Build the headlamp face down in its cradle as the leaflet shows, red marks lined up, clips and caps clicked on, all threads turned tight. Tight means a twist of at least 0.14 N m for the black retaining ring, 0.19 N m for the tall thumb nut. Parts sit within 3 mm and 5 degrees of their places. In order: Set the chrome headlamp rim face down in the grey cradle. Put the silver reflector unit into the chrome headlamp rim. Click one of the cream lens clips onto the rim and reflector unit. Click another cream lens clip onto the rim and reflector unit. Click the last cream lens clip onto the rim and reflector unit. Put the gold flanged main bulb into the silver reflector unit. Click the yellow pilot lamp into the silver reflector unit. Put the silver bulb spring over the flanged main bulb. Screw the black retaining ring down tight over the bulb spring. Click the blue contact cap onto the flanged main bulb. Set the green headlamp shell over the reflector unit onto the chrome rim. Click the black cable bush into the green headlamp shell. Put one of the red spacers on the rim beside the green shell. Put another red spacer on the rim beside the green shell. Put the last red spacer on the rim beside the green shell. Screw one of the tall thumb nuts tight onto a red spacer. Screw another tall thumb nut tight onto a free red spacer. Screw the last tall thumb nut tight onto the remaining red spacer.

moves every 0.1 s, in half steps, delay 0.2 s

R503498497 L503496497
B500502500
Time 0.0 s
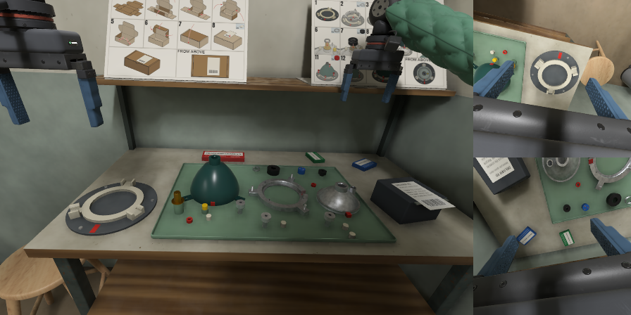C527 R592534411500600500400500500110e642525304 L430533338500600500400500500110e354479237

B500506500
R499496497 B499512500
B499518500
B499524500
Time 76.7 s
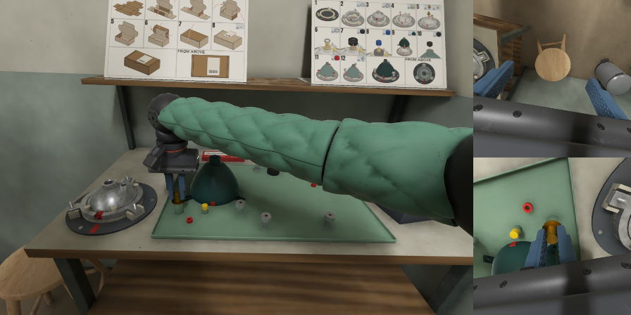C527 R465591369499600499400499500017e563526288 L336533333500600500400500501110e259479233

R503484499503500499500
R503466499
R503446499
R494434498e496480524
R463434503
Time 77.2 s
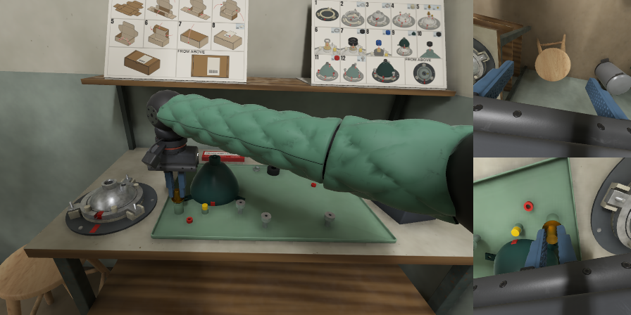C527 R465588369500600500400500500016e564525288 L336533333500600500400500501110e259479233

R431442507
R402458511
R395470514
R391474513e400498550
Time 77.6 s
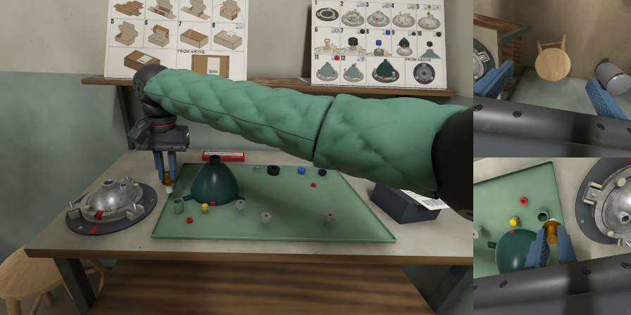C527 R458576369500600500400500500016e559523294 L336533333500600500400500501110e259479233

R393476512e401494548
R393474514
R400480510
R432500508
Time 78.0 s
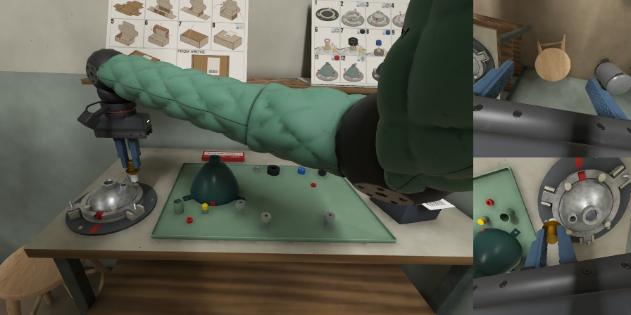C527 R435570373500600500400500500016e541523303 L336533334500600500400500501110e259479233

R465520504
R492520499
hold
R503498499
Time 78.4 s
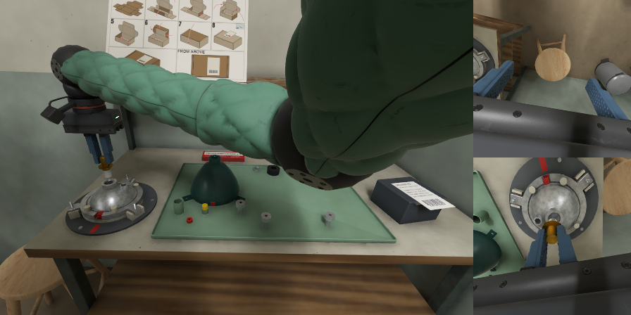C527 R419571375500600500400500500016e527523307 L336533333500600500400500501110e259480233

hold
R501498498
R503508499498500499500
R503518499
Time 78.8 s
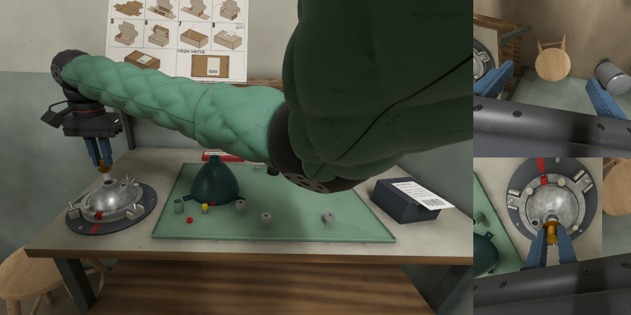C527 R419572375500600500400500500016e526523307 L336533333500600500400500501110e259480233

R503524499
R503522499
R503522499
R501520498
